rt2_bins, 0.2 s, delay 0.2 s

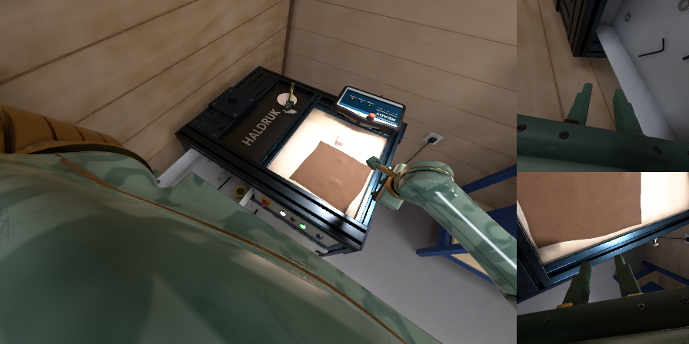R 479 -149 1022, 42 0 -91, 91 -2 42, 33. L 108 523 953, 71 48 -50, -47 -20 -86, 31. Base. Head 34 60. Camera 79 38 1519, 41 28 -87, 57 -82 0

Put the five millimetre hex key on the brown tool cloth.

0 128 128 128 128 128 128 179 128 124 113 99 149 149 184 128 128 128 128 128
